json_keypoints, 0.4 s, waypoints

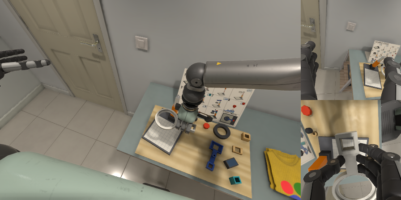R 468 -63 1016, -2 -6 -100, -98 22 1, 19, tips 0 -20 144, 23 21 147, 0 17 146, -23 18 146. L 398 489 1336, 88 -30 -36, -23 -95 23, 126, tips 0 76 145, 23 -74 147, 0 -74 147, -23 -74 147. Base. Camera 125 21 1633, 58 15 -80, 25 -97 0
{"right": {"points": [470.7, -55.0, 1135.2, 486.5, -67.0, 1015.3, 448.9, -58.6, 1015.7], "thumb": [0.0, -19.6, 144.4], "index": [23.0, 21.0, 146.7], "middle": [0.0, 16.6, 146.4], "ring": [-23.0, 18.1, 145.9]}, "left": {"points": [292.5, 524.8, 1379.6, 381.6, 419.6, 1352.8, 414.8, 557.8, 1318.9], "thumb": [0.0, 75.8, 144.9], "index": [23.0, -74.1, 146.5], "middle": [0.0, -74.1, 146.5], "ring": [-23.0, -74.1, 146.5]}, "base": [0.0, 0.0, 0.000]}

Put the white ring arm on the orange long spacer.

{"right": {"points": [492.5, -39.9, 1172.0, 505.6, -44.6, 1052.3, 482.7, -50.4, 1052.3], "thumb": [0.0, 0.7, 135.6], "index": [23.0, 8.0, 142.7], "middle": [0.0, 5.6, 142.4], "ring": [-23.0, 9.2, 143.0]}, "left": {"points": [292.3, 524.7, 1379.3, 381.4, 419.5, 1352.4, 414.7, 557.7, 1318.6]}}
